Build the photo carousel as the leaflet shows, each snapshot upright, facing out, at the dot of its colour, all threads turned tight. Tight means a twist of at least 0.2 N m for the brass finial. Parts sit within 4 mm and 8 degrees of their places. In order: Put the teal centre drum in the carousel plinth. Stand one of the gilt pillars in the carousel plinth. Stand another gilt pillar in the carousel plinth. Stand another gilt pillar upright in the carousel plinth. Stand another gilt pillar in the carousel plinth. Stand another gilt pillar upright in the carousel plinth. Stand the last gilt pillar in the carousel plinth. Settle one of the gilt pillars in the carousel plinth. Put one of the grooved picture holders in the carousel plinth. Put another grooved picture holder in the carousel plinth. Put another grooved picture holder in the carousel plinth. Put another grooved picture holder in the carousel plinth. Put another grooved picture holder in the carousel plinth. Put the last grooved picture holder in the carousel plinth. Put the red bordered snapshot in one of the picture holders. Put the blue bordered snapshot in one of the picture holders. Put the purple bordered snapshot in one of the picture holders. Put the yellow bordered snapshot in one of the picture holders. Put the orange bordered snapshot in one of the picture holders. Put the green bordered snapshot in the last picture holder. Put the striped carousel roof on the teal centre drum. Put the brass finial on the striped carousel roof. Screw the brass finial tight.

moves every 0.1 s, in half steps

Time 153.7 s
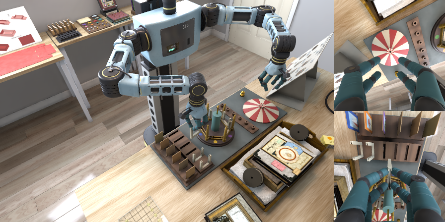C545 R519673403500600500434501575003t518491631i519510631m481510632r481489631e442613405 L613669454500600500401500483036t519526631i519474631m481474631r481526631e616616531

R541404591502482500500
R541406591502482500500
R539412588502482500500
R539436588502482500500
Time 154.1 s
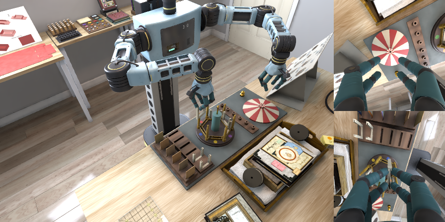C545 R526657418500600500427500568003t518491631i519510631m481510632r481489631e450607405 L613669454500600500401500483036t519526631i519474631m481474631r481526631e616616531

R538468586500482500500
R534510577500484500500
R527546565500488500500
R516582541502492500500
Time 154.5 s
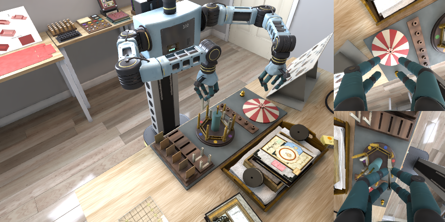C545 R532659431500600499421500561003t518491631i519510631m481510632r481489631e459606406 L613669454500600500401500483036t519526631i519474631m481474631r481526631e616616531

R507608522
R500620506e508546500
R498620501e504548501
R496602501
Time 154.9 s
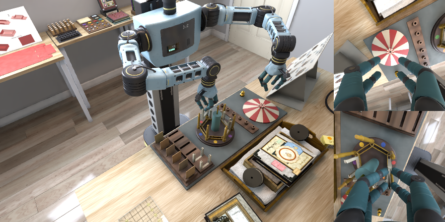C545 R533679432499600500420499560003t518491631i519510631m481510632r481489631e462614406 L613669454500600500401500483036t519526631i519474631m481474631r481526631e616616531

R496576501
R496544501
L498498501
hold
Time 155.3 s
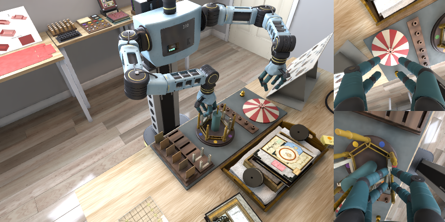C545 R533687432500600500420499560003t518491631i519510631m481510632r481489631e462618407 L613669454500600500401500483036t519526631i519474631m481474631r481526631e616616531

R498500500
hold
hold
hold
hold
hold
R496500501
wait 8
R500500500500498500500
R500500500500496500500
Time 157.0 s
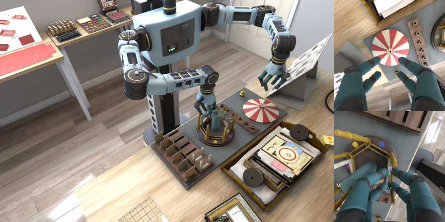C545 R533687432500600500420500560003t518491631i519510631m481510632r481489631e462619407 L613669454500600500401500483036t519526631i519474631m481474631r481526631e616616531

R500502500
hold
R498504501499500498500
R498506501
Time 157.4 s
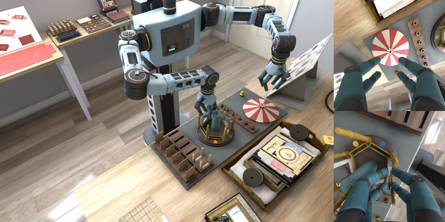C545 R533688432500600500419500559003t518491631i519510631m481510632r481489631e462619407 L613669454500600500401500483036t519526631i519474631m481474631r481526631e616616531

R495508503497500497500
R495512503t501505498i500491496
R495512503497500497500
R497514503
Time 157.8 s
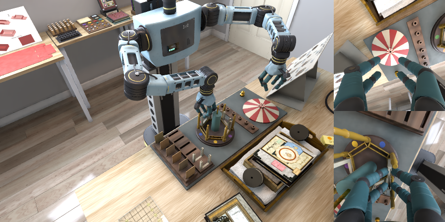C545 R533690432501600499419502559003t519491631i519510631m481510632r481489631e462619407 L613669454500600500401500483036t519526631i519474631m481474631r481526631e616616531

R498508501499500498500
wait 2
Rt500504498i500494497m500493497r500506497
Rt500501499i500498499m500498499r500502499
Rt500499500i500501500m500501500r500499500
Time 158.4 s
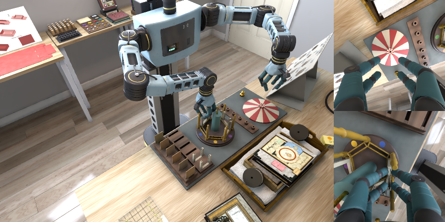C545 R533691432502600498419503559004t519491631i519511631m481510631r481489631e462620407 L613669454500600500401500483036t519526631i519474631m481474631r481526631e616616531

Rt500497500i500503500m500503500r500497500
Rt500496500i500504500m500504500r500496500
hold
R498500501t500497500i500501500r500499500
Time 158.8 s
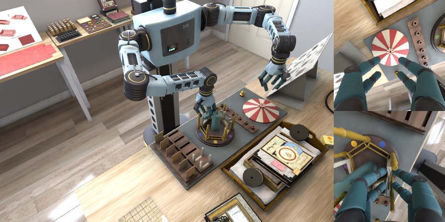C545 R533691432502600498419503559011t519487631i519514631m481514632r481485631e462620407 L613669454500600500401500483036t519526631i519474631m481474631r481526631e616616531

hold
hold
hold
R498480501
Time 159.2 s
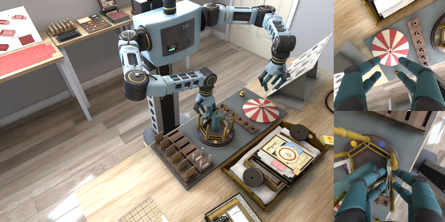C545 R533691433502600498419503559012t519485631i519514631m481514632r481486631e462620407 L613669454500600500401500483036t519526631i519474631m481474631r481526631e616616531

R498456500
R498424500t500501500
R499404498
R493402488500502500500
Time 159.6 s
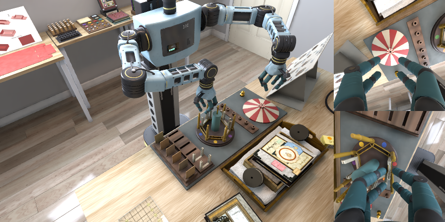C545 R533678432502600498419503559011t519486631i519514631m481514632r481486631e461616406 L613669454500600500401500483036t519526631i519474631m481474631r481526631e616616531

R489414470502504500500
R485442447502510500500
R479470427502512500500
R474502407501516502500
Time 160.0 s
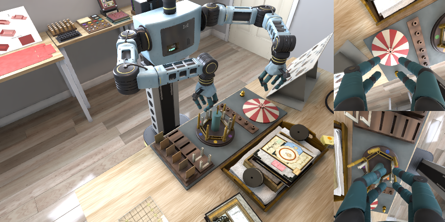C545 R530669423502600499423503563011t519486631i519514631m481514632r481486631e456611405 L613669454500600500401500483036t519526631i519474631m481474631r481526631e616616531

R471524396501518502500
R469538387500520502500
R468544384500520502500
R468548382500522502500
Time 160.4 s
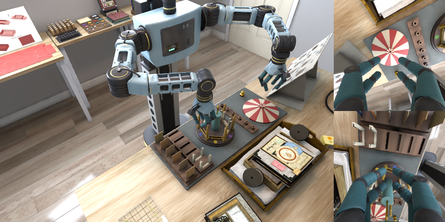C545 R526675404501600500430500572011t519486631i519514631m481514632r481486631e449613405 L613669454500600500401500483036t519526631i519474631m481474631r481526631e616616531

R467552386500522502500
R470554391500520500500e496518501
R471554402498518500500e506516500
R478548422498514500500
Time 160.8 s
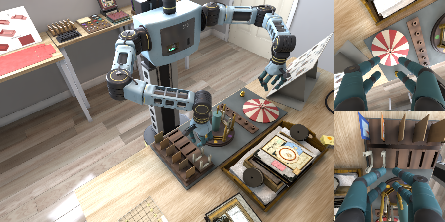C545 R521684385500600501439499579011t519486631i519514631m481514632r481486631e448617405 L613669454500600500401500483036t519526631i519474631m481474631r481526631e616616531

R484540449
R492524473
R498510491498502500500
hold
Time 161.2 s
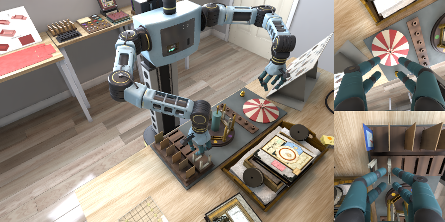C545 R520688380500600501441499581011t519486631i519514631m481514632r481486631e448618405 L613669454500600500401500483036t519526631i519474631m481474631r481526631e616616531

hold
hold
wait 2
R498510501t500497500i500503500m500503500r500497500
R498522501
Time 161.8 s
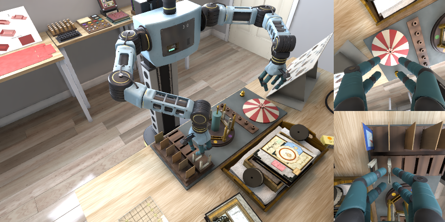C545 R520689380500600500442500581012t519486631i519514631m481515632r481485631e449619405 L613669454500600500401500483036t519526631i519474631m481474631r481526631e616616531

R498530501
R498530501r500499500
hold
hold
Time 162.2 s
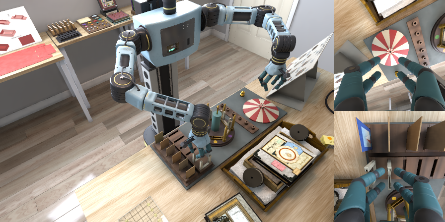C545 R520694380500600500442500581017t519483631i519517631m481517632r481483631e449621406 L613669454500600500401500483036t519526631i519474631m481474631r481526631e616616531

R498502501
hold
hold
hold
Rt500506500i500495500m500493500r500505500
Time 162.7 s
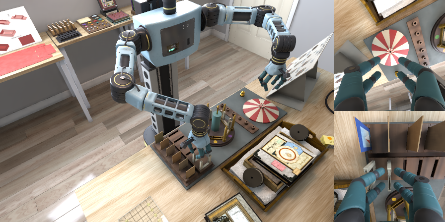C545 R520694380500600500442500581017t519483631i519517631m481517632r481483631e449621406 L613669454500600500401500483036t519526631i519474631m481474631r481526631e616616531

hold
Rt500506500i500495500r500505500
Rt500506500i500495500m500493500r500505500
Rt500504500i500495500m500493499r500505500
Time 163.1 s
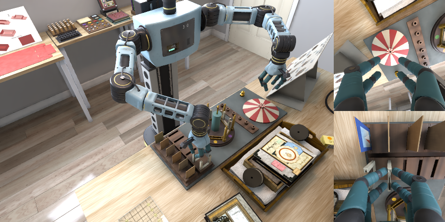C545 R520694380500600500442500581006t519489632i519512631m481511632r481488631e449621406 L613669454500600500401500483036t519526631i519474631m481474631r481526631e616616531

Rt500501499i500497500m500498499r500505500
Rt500504498i500496499m500494498r500503499
Rt500508496i500492496m500489495r500508496
Ri500491496
hold
R500496502
R500490502
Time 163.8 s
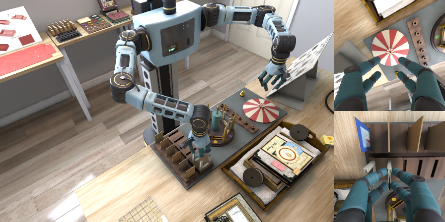C545 R520694380500600500441500581004t519491631i519511631m481510632r481490631e449621406 L613669454500600500401500483036t519526631i519474631m481474631r481526631e616616531

R500484502t500507498
R498480501
R498484501
R498488501
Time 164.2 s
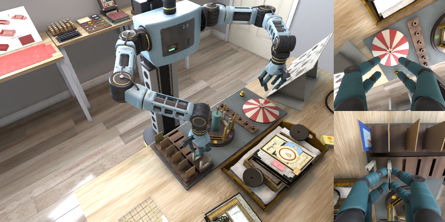C545 R520692380500600500441500581004t519490632i519511631m481510632r481490631e449620405 L613669454500600500401500483036t519526631i519474631m481474631r481526631e616616531

hold
hold
hold
R500480508500494500500
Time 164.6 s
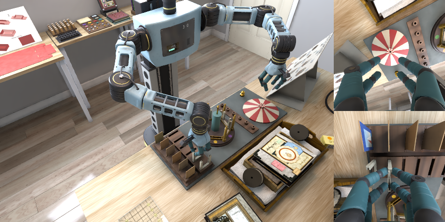C545 R519691380500600500442500581004t519491632i519511631m481509632r481490631e449620405 L613669454500600500401500483036t519526631i519474631m481474631r481526631e616616531

R502456515500486500500
R508428533500466500500
R514408551500448500500
R519394565500432500500
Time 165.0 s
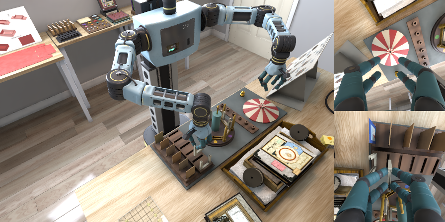C545 R521681385500600500429500571004t519491632i519511631m481509632r481490631e447616405 L613669454500600500401500483036t519526631i519474631m481474631r481526631e616616531

R521388571500424500500
R522386574500422500500
R522388576501422502500
R521400573501422502500
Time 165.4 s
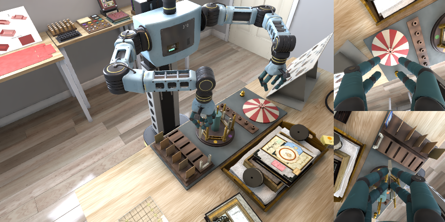C545 R525662397501600499406501533004t519491632i519511631m481509632r481490631e448609405 L613669454500600500401500483036t519526631i519474631m481474631r481526631e616616531

R521420573501422502500
R522456578502418500500e528478503
R523490578502416500500
R520530569502426500500
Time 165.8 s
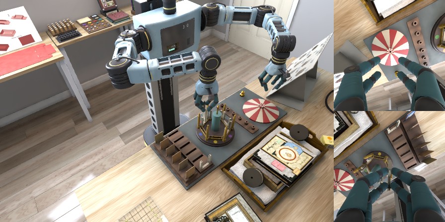C545 R529653409500600499401500486004t519491632i519511631m481509632r481490631e452604406 L613669454500600500401500483036t519526631i519474631m481474631r481526631e616616531

R515562555502444500500
R508594533502466500500
R502614515500484498500
R499624504
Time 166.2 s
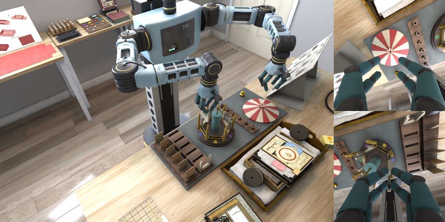C545 R531666416499600500408499461004t519491632i519511631m481509632r481490631e456610405 L613669454500600500401500483036t519526631i519474631m481474631r481526631e616616531

R496622501
R496602501
R496576501
R498544501
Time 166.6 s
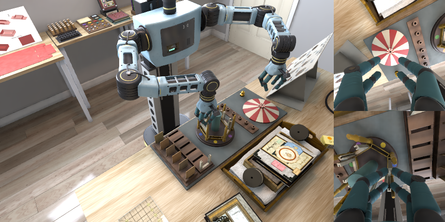C545 R531683416500600500408500461004t519491632i519511631m481509632r481490631e456618406 L613669454500600500401500483036t519526631i519474631m481474631r481526631e616616531

hold
Ri500490495m500491496r500509496
hold
hold
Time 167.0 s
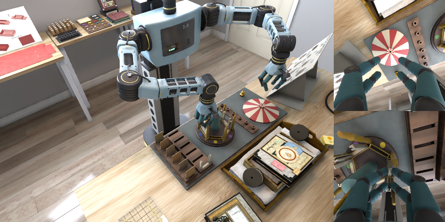C545 R531687416500600500408500461004t519491632i519511631m481509632r481490631e456619406 L613669454500600500401500483036t519526631i519474631m481474631r481526631e616616531

hold
hold
R498498500500496500500
R499500498500494500500
hold
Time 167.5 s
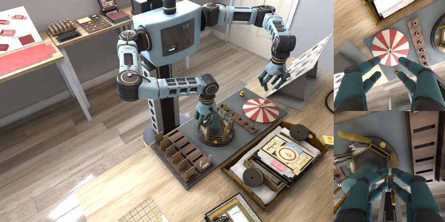C545 R531687416500600500409500459004t519491632i519511631m481509632r481490631e456619406 L613669454500600500401500483036t519526631i519474631m481474631r481526631e616616531

R498502500
R498504501
R496506501500500498500
R496508499
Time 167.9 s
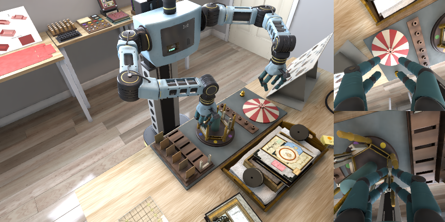C545 R531688416500600500409500459004t519491632i519511631m481509632r481490631e456620406 L613669454500600500401500483036t519526631i519474631m481474631r481526631e616616531

R496512499501500496500
R496514499501500496500
R496514501501500496500
R496514499
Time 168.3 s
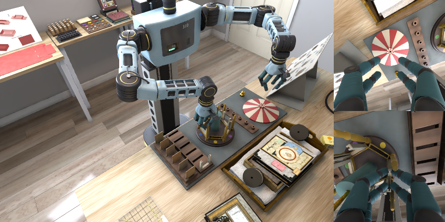C545 R531690416502600501409502459003t519491632i519511631m481509631r481490631e455621406 L613669454500600500401500483036t519526631i519474631m481474631r481526631e616616531

Rt500505498i500493498m500495498r500506498
R498500501
hold
Ri500492497m500494498
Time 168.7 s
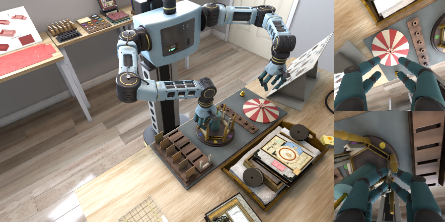C545 R531691416503600501409503459004t519491632i519511631m481510632r481490631e454621406 L613669454500600500401500483036t519526631i519474631m481474631r481526631e616616531

hold
Rt500502499i500496498m500497499r500503499
Rt501500500i500501500m500499500r500499500
Rt500498500i500502500m500502500r500498500
Rt500496500i500504500m500504500r500496500
Ri500504500r500496500
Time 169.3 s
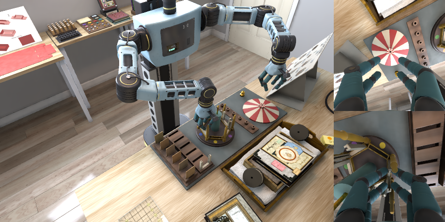C545 R531691416503600501409503459008t519489632i519514631m481511632r481488631e454621406 L613669454500600500401500483036t519526631i519474631m481474631r481526631e616616531

Rt500496500i500502500m500504500r500498500
Ri500499500m500502500
Rt500499499m500501499
Rm500500499
hold
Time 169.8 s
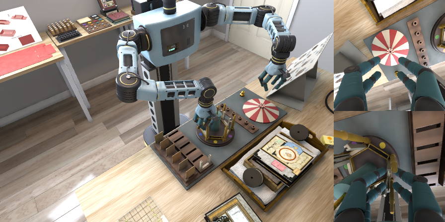C545 R531691416503600501409503459012t519486631i519514631m481514631r481485631e454621406 L613669454500600500401500483036t519526631i519474631m481474631r481526631e616616531

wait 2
R498478501
R498452501
R498418500
R497400495500504500500e495454497
